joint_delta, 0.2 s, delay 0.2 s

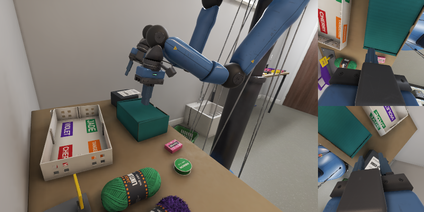R joints -6 7 117 9 -97 -59, 541 -136 195, 43 19 -88, 85 -42 32, 44. L joints -15 20 97 -3 -109 -64, 553 98 158, 13 2 -99, -97 -20 -14, 0. Torso joints 786. Camera 743 599 386, -41 -82 -41, -91 40 10

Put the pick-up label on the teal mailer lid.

R514363576441660364500
